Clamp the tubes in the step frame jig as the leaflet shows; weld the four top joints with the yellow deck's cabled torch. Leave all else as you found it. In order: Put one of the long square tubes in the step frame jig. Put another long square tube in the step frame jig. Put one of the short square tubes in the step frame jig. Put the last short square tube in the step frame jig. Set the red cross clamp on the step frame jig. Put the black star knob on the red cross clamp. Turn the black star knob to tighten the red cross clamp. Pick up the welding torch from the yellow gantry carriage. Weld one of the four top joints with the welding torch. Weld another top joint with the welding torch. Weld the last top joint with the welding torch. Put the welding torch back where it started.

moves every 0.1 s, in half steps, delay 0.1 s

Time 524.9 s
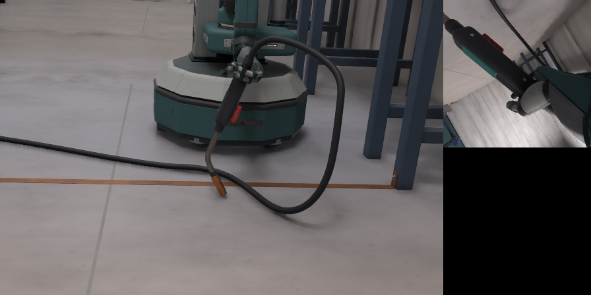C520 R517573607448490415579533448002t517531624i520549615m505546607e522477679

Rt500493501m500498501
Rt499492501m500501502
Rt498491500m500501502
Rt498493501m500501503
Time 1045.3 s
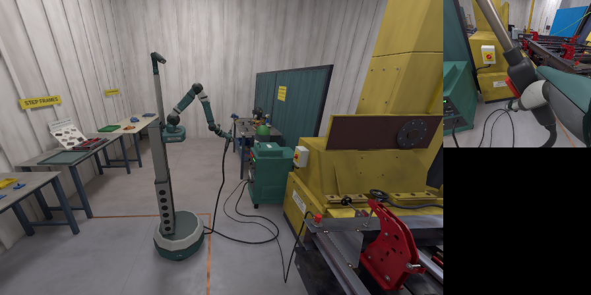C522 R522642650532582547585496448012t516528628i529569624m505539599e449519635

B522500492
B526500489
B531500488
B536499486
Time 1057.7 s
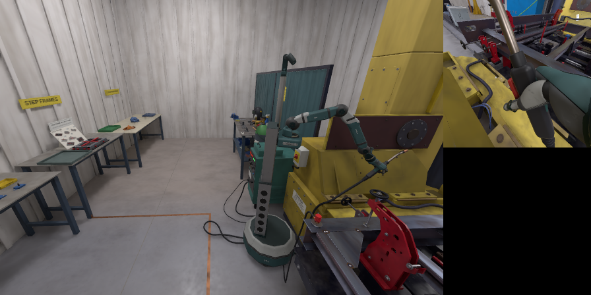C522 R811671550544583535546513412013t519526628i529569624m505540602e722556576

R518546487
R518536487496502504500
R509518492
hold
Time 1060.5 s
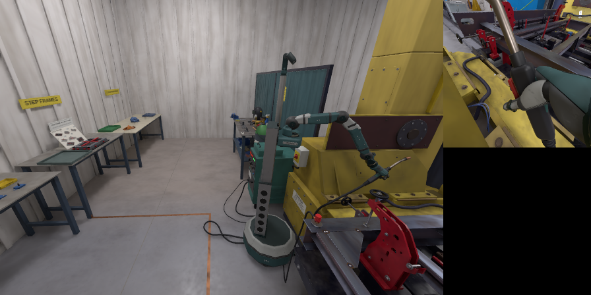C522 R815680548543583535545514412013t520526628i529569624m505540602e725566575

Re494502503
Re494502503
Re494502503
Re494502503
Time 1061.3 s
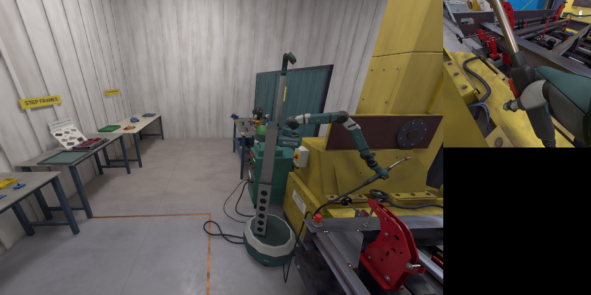C522 R815680548543583535545514412013t520526628i529569624m505540602e725566575

Re494502503
Re494502503
Re494502503
Re494502503
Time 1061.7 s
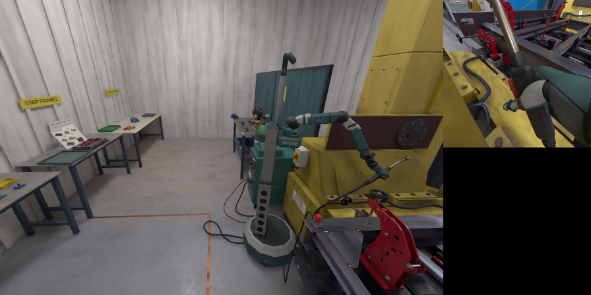C522 R815680548543583535545514412013t520526628i529569624m505540602e725566575

R497494500493500504500
hold
R500496500
R500504500e499506501
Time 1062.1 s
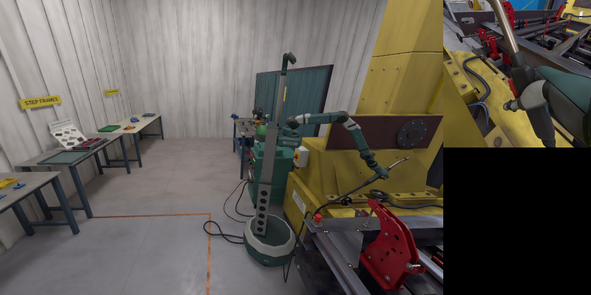C522 R814681548542584535546514412013t520526628i529569624m505540602e725566575

R500516500e499518501
R500530500e499532501
R501540501e500542500
R500550503e501548501
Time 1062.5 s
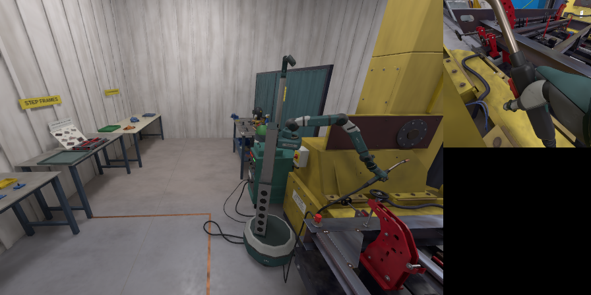C522 R814689548542584535546514412013t519526628i529569624m505540602e725574575

R500544503e500544500
R499540501e500542500
R500532500496502501500e499536501
R500536500e500540500
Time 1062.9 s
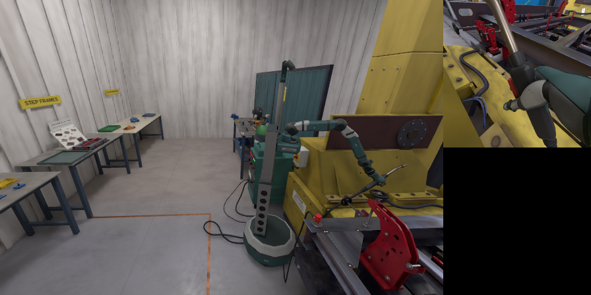C522 R814698548541584535546514412013t520527628i529569624m505539601e725583575

R500536500e499538501
R500540503e500542500
R500538503e499540501
R500538503e500542503
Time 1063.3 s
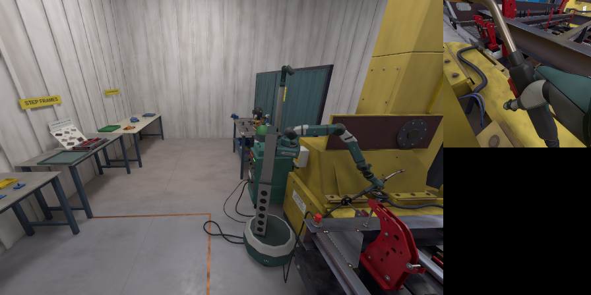C522 R814707548541584535546514412011t520528628i529569624m505539600e725593575

R501540501e499542501
R501542501e501544501
R501536504i500500501e501538501
R501530504e500532503
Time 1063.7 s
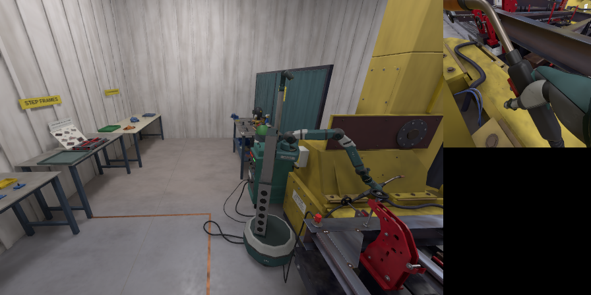C522 R814717547541584535546514412009t520530628i529569624m506538599e725602574

R500524503i500500501e497528503
R500514503
Rt495511498i500499500m500493491
Ri500498499
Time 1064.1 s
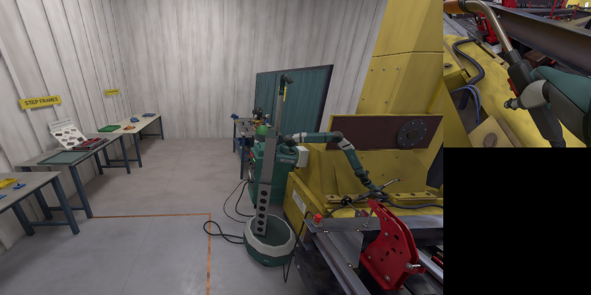C522 R814720547541584535546514412008t520530628i529569625m506538598e724606575

hold
hold
hold
hold
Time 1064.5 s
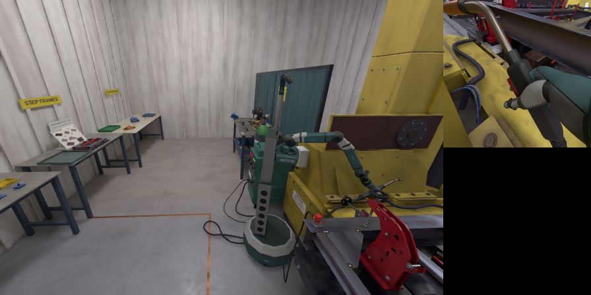C522 R814720547541584535546514412008t520530628i529568624m505538598e725606575

hold
hold
hold
hold
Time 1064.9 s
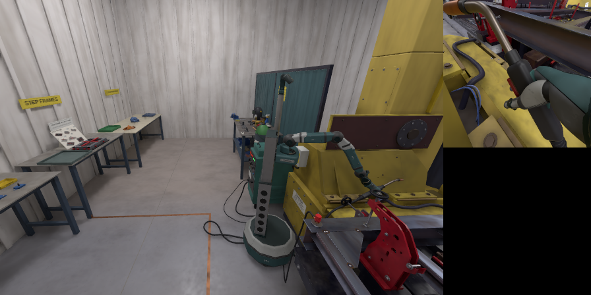C522 R814720547541584535546514412008t520530628i529568624m505538598e725606575

hold
R510490499
R522486494
R529480490
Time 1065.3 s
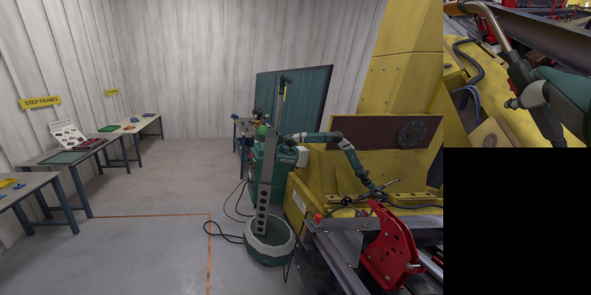C522 R816720546541584535546514412008t520530628i529568624m505538598e725607574

R530480489
R530478489496504498500
R529478487
R529478487
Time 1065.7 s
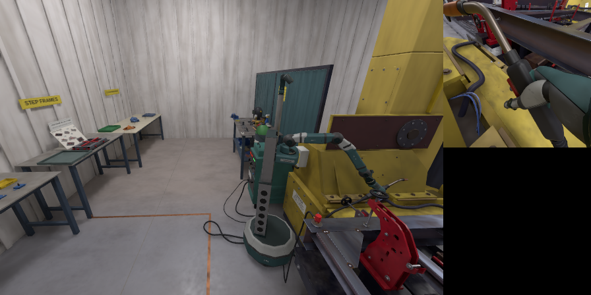C522 R821717543541584535545514412008t520530628i529568624m505538598e725609574

R526480490
R519484494
hold
hold
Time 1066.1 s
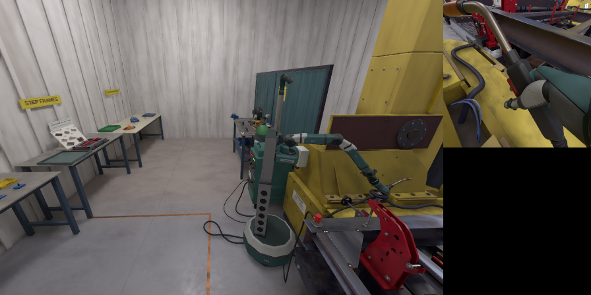C522 R824715542541584535545514412008t520530628i529568624m505538598e725611574

hold
hold
hold
hold
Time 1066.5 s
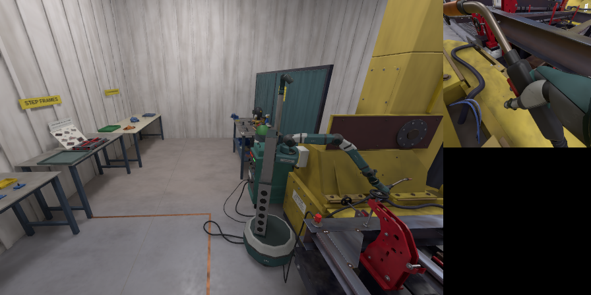C522 R824715542542584535545514412008t520530628i529568624m505538598e725611574

hold
hold
R513488496
R523482490497504500500
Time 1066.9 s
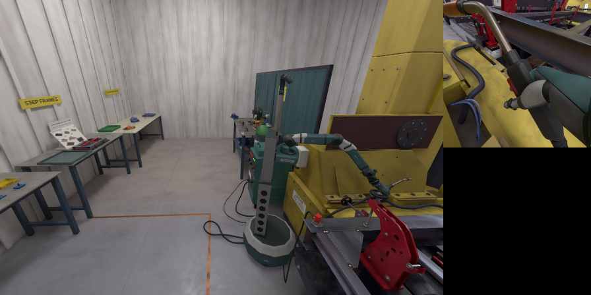C522 R825715541542584535545514412008t520530628i529568624m505538598e725611574

R530476486
R530476486
R530474486
R530476486496504498500
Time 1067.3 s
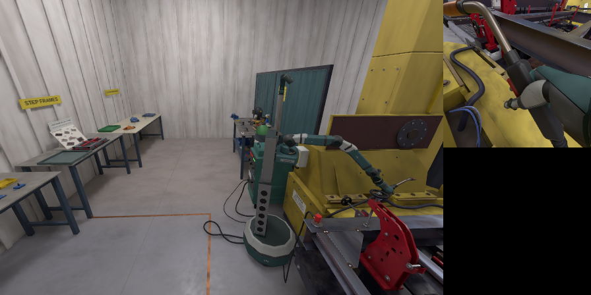C522 R830712538542584535544515412008t520530628i529568624m505538598e726615573

R529476484
R528476486
R519480491
R511484498
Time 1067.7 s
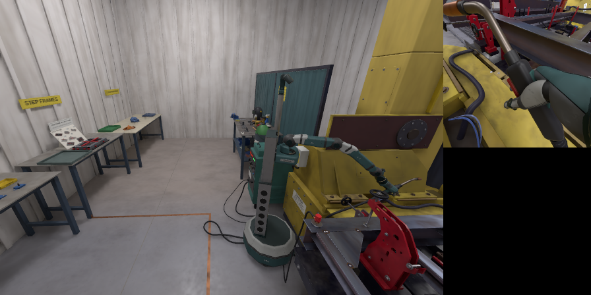C522 R834710536543584534543514411008t520530628i529568624m505538598e726619573

hold
hold
hold
hold
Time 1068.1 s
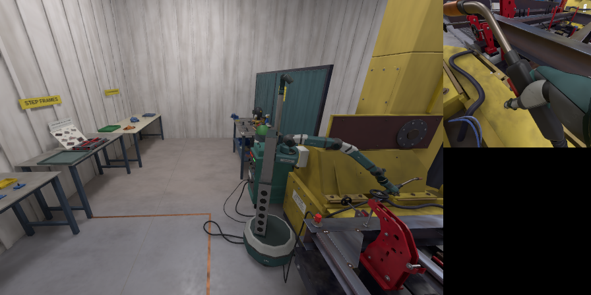C522 R834710535543584534543514411008t520530628i529568624m505538598e726620572

hold
hold
hold
hold
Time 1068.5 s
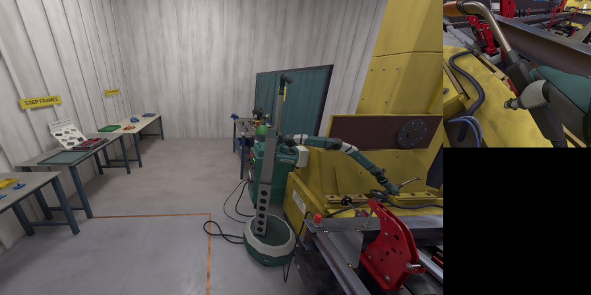C522 R834710535543584534543514411008t520530628i529568624m505538598e726620572

hold
hold
hold
R506496500e499504501
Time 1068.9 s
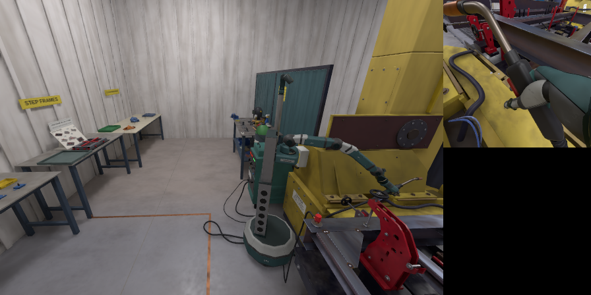C522 R834710535543584534543514411008t520530628i529568624m505538598e726620572

R506508500e499516501
R506522503e500530500
R504536502e499540501
R503548503e501550501
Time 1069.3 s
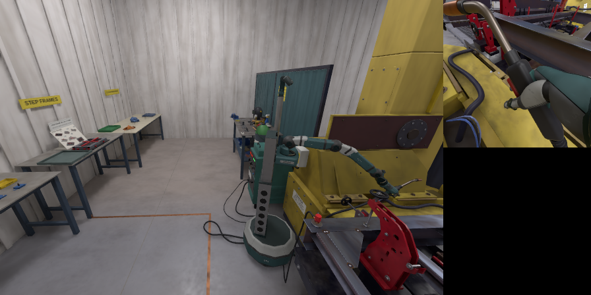C522 R834717535543584534544514411008t520530628i529568624m505538598e726626573

R501540501e500542503
R503530503e500534500
R503532503e500536500
R503534503e500538503
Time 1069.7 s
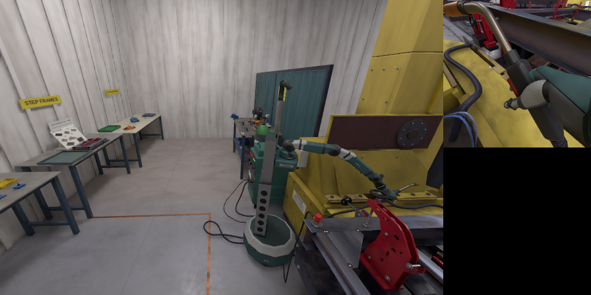C522 R834725535543584534544514411008t520530628i529568624m505538598e726635572

R504534502e499538501
R503534503e499536501
R501534504e501536501
R501536504e501536501
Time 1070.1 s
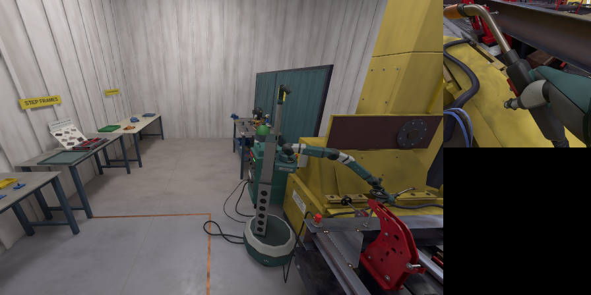C522 R834734535542584534544514411008t520530628i529568624m506538598e726644572

R503530503e501534501
R503530503e501534501
R501534504e500534503
R503532506e500532503
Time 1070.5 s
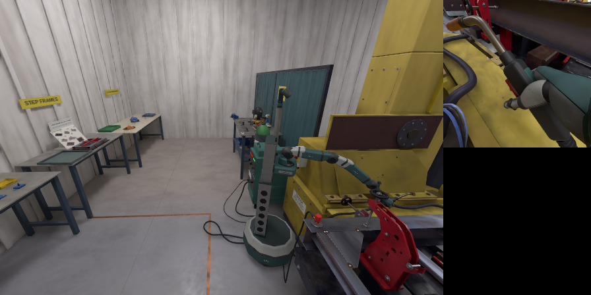C522 R834741535543584534544514411008t520530628i529568624m506538597e726652572

R503518506499502499500e500520503
R503504506500502497500e500506503
hold
hold
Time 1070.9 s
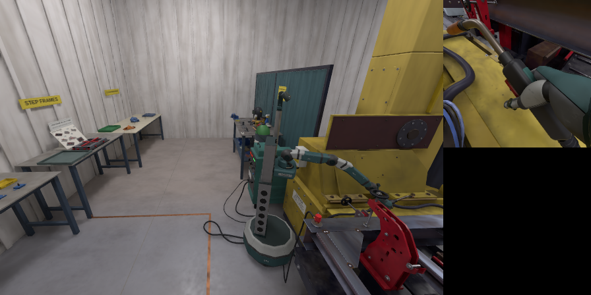C522 R835744535544583534543514411008t520530628i529568624m506538597e726655572

hold
R501498504
hold
hold
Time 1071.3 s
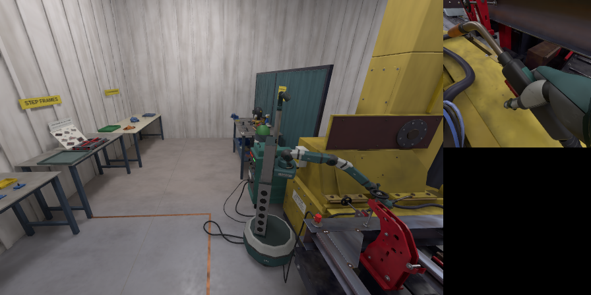C522 R835744535543583534543514411008t520530628i529568624m506538597e726655572

hold
hold
hold
hold
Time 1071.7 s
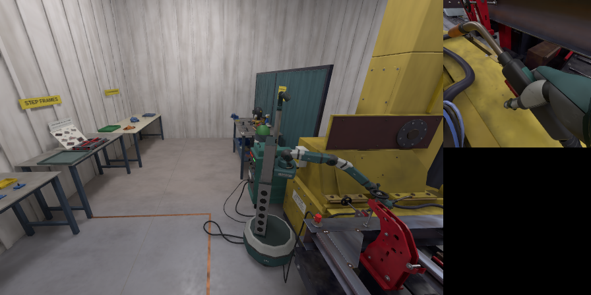C522 R835744535543583534543514411008t520530628i529568624m506538597e726655572

hold
hold
R500506500
R497516497499502499500
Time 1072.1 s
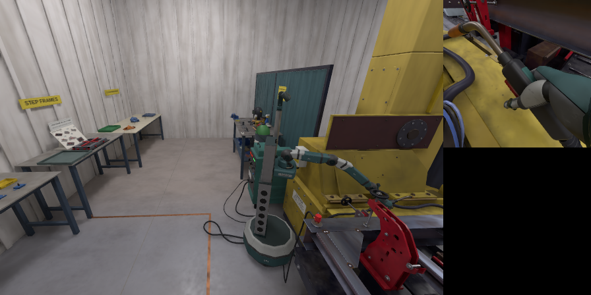C522 R834745534543583534543514411008t520530628i529568624m506538597e726655572

R496522496
R499518496
R499518496500502497500
R499520496
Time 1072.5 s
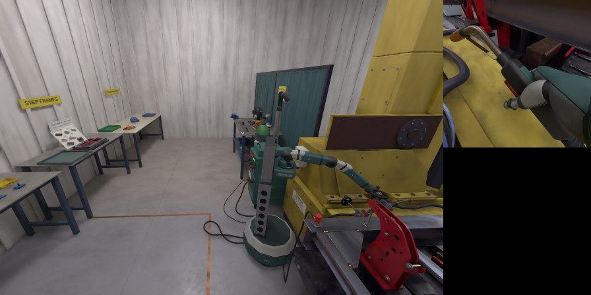C522 R833750532545583534541514410008t521530628i529568624m506537597e725660571

R497520494
R496520496
R499510499500500497500
hold
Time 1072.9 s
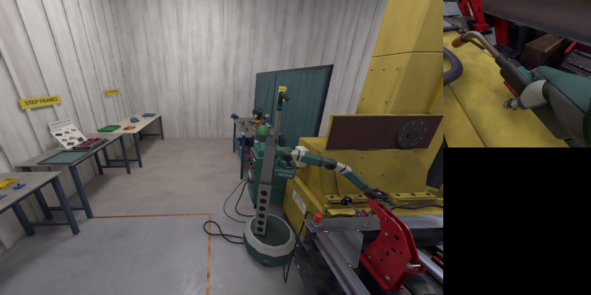C522 R833754531545583533541514410008t521530628i529569624m506537596e725664571

hold
hold
hold
hold
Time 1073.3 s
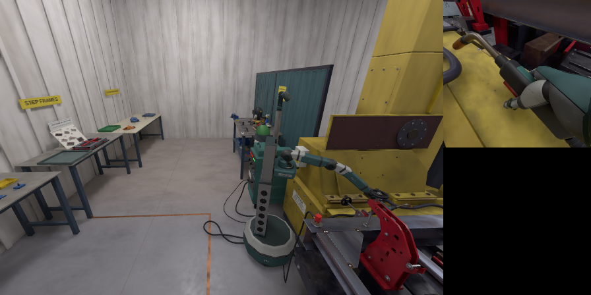C522 R833754531545583533541514410008t521530628i529569624m506537596e725664571

R505494509
R508496512
R511496512
R509496510
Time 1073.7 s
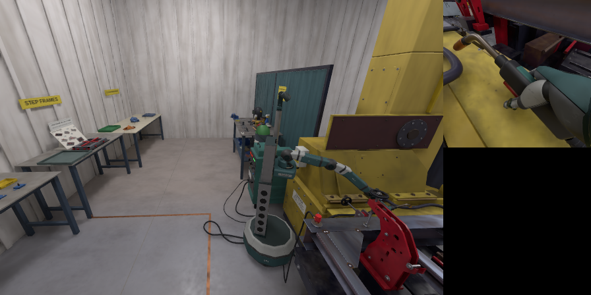C522 R833754532545583534541514410008t521530628i529569624m506537596e725665571

R508494509500498497500
hold
hold
hold
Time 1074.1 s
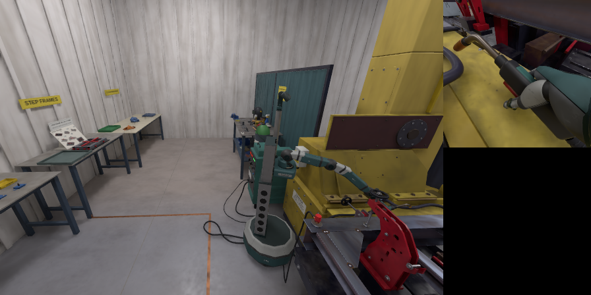C522 R833754532545583534541514410008t521530628i529569624m506537596e725665571

Ri502509500
Ri503515501
Ri501515501
Ri499516500
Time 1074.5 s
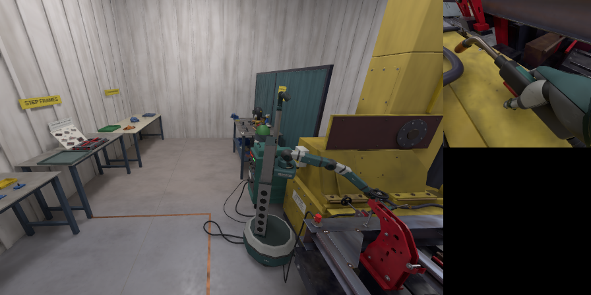C522 R833754532545583534541514410015t521530628i532583625m506537596e725665571

Ri499516499
Ri501515497
Rt494510498i505512497
Ri504503500
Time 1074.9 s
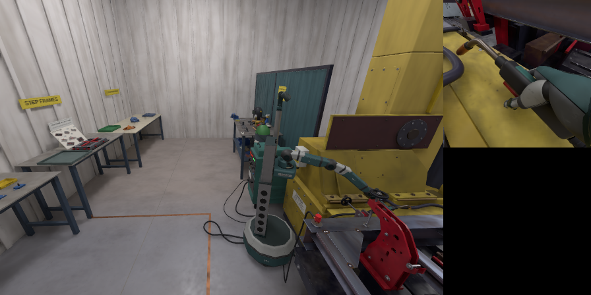C522 R834754532546582533541514410024t521531627i534603623m506537596e725665571

hold
hold
hold
R504496496501500499500
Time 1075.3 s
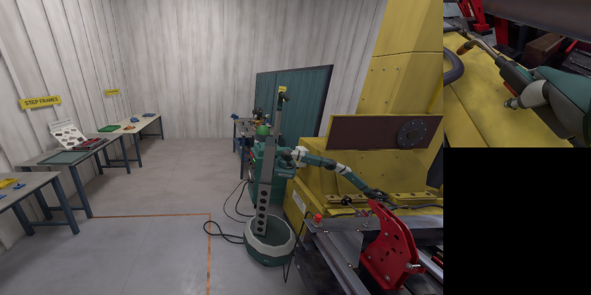C522 R834754532546582533541514410023t521531627i535601624m506537596e725665571

R503496486
R502496482500502500500
R501498483
R502496490
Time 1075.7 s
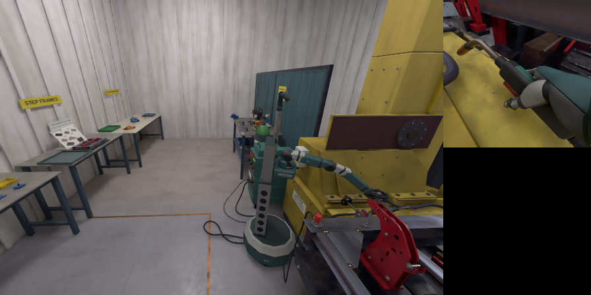C522 R833754528546583533539514409023t521531627i535601624m506537596e724668570

R501496499
hold
hold
Rt498487501i500493501m500499500
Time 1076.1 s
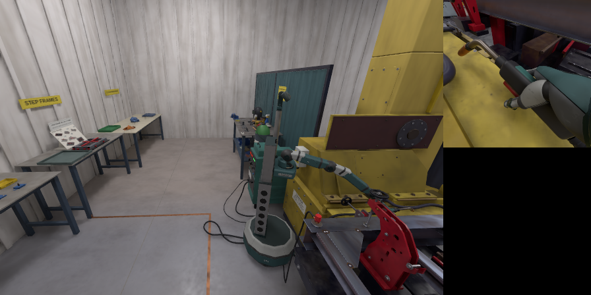C522 R833754528546583533539514409023t521531627i535601624m506537596e724668570

Rt499482500i499489502
Rt500489499i495492502
Rt501498499i496501501m500500499
Ri497505499m500499498
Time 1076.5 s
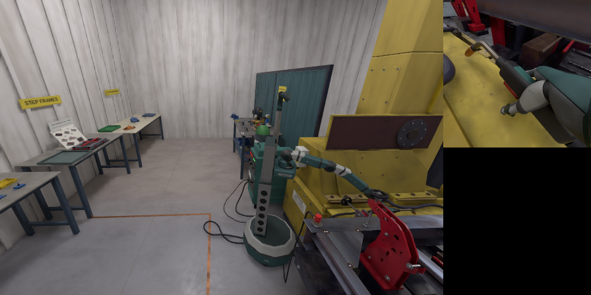C522 R833754528546583533539514409033t521517627i531593626m506537597e724668570

Rt500500499
hold
Rt501500499m500498497
hold
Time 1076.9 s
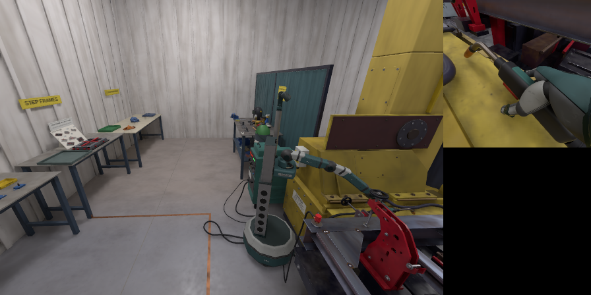C522 R833754528546582533539514409035t522517626i530597625m506537597e724668570

hold
hold
hold
Rt499495502m500499500
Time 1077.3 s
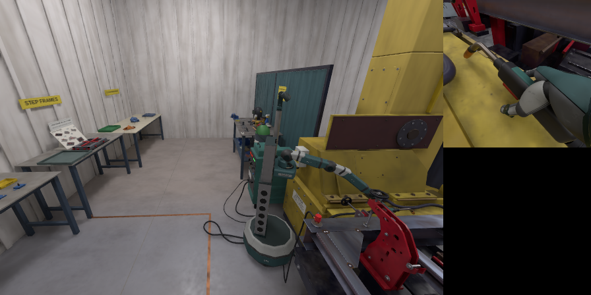C522 R833754528546582533539514409034t523518626i530597625m505537597e724668570

Rt499503502m500499500
Rt498504502m500500499
Rt498504501m500500499
Rt498495500
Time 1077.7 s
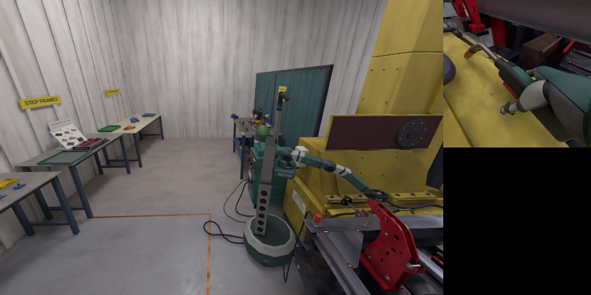C522 R833754528546582533539514409035t520517628i530597625m505538598e724668570

Rt499480497
Rt500470493
hold
hold
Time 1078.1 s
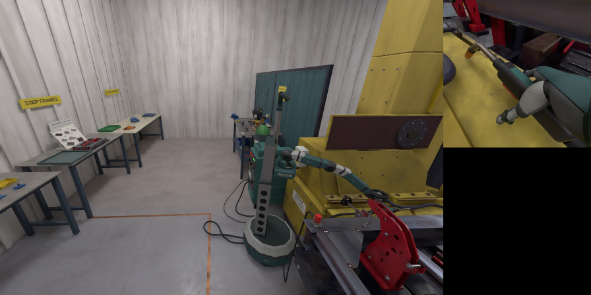C522 R833754528546582533539514409064t521489622i530597625m505539600e724668570

Rt496513504
Rt492513504
Rt491514503
Rt494513502
